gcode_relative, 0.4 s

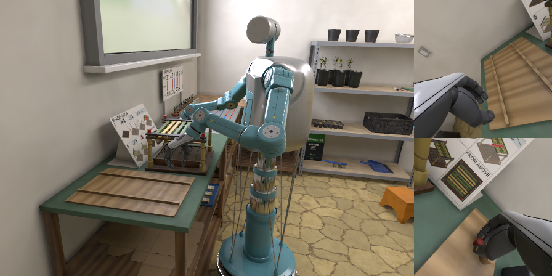R 527 -501 830, 0 -1 -100, 99 -14 0, 13, tips 15 34 125, 22 63 126, 4 61 125. L 441 330 982, 0 0 -100, -99 -17 0, 28, tips 15 -25 124, 21 -68 125, 4 -68 125. Base. Camera 342 1407 1456, -2 -95 -32, -100 1 3

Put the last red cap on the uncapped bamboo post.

T1 G91 G1 X0.0 Y0.0 Z-0.7 A0.0 B0.0 C0.0 S0.0
T1 M100 (thumb) -0.9 7.4 -1.2
T1 M100 (index) 0.1 -2.5 0.6
T1 M100 (middle) 0.0 -4.1 -0.4
T2 G91 G1 X0.0 Y0.0 Z0.0 A0.0 B0.0 C0.0 S27.8
